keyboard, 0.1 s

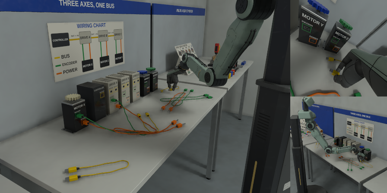R 195 482 1594, -3 100 -1, -56 -1 83, 1, tips 19 43 148, 22 72 150, 8 54 76, -14 51 67. Base. Camera 521, 0 32 95, 100 0 0

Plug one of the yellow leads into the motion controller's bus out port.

> d1 f4 s1 e2 x1
